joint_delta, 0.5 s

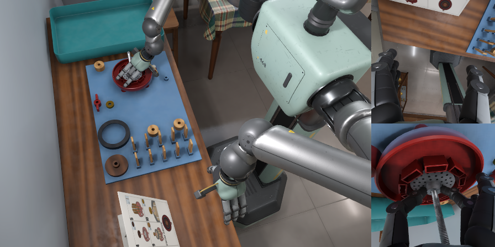R joints 88 76 -124 113 -44 -42 84, 463 -486 69, 38 -31 -87, 81 56 15, 23, tips 0 -20 145, 23 83 143, 0 21 147, -23 83 143. L joints -36 134 48 129 -68 27 -105, 418 246 347, 0 0 -100, 0 -100 0, 126, tips 0 76 145, 23 -74 147, 0 -74 147, -23 -74 147. Torso joints 805. Base. Camera 645 424 1183, -23 -44 -87, -92 40 4

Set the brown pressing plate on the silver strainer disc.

R500501500500500499500512t500494500i500514491m500505500r500514491 B500500500
